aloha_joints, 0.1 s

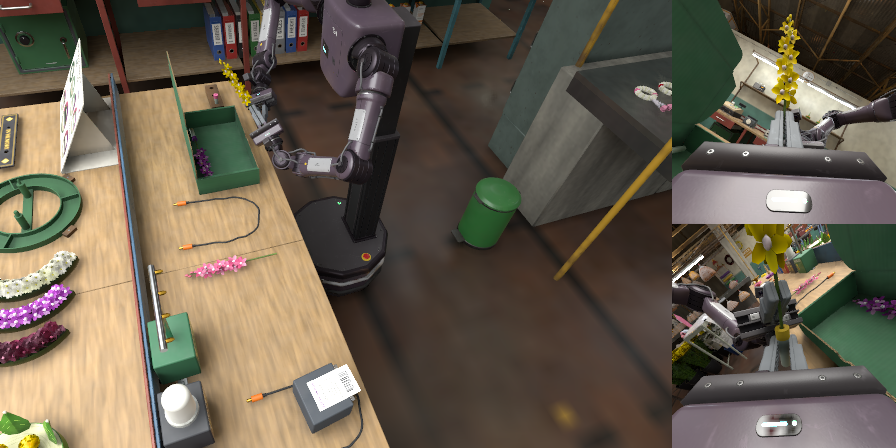R joints 57 66 -109 118 10 20 -106, 368 -29 145, 23 95 -22, 84 -31 -45, 14. L joints 29 39 -92 93 49 47 -93, 397 -28 203, 29 -80 52, -90 -4 44, 2. Torso joints 834. Base. Camera 680 1289 1187, -29 -57 -76, -93 35 9
[0.506, 0.679, -1.599, 1.618, 0.862, 0.820, -1.624, 0.02, 0.988, 1.154, -1.899, 2.066, 0.171, 0.346, -1.843, 0.12, 0.834, 0.000, 0.000, 0.000]

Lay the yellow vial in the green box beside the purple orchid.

[0.526, 0.698, -1.604, 1.645, 0.840, 0.802, -1.624, 0.32, 0.991, 1.156, -1.893, 2.071, 0.177, 0.348, -1.841, 0.00, 0.834, 0.000, 0.000, 0.000]
